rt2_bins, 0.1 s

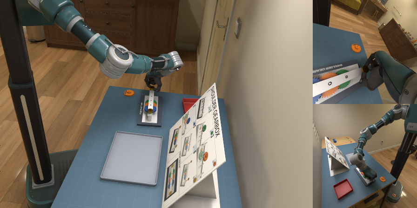R 502 -147 61, 0 0 -100, -40 92 0, 8, tips 17 30 106, 18 62 108, 7 44 68, -10 41 61, -21 40 55. Base. Camera 85 -1275 801, 30 77 -57, 94 -32 7

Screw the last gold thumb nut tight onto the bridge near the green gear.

0 128 127 128 128 129 85 255 128 128 128 128 128 128 128 128 127 128 128 127 128 128 128 128 128 128
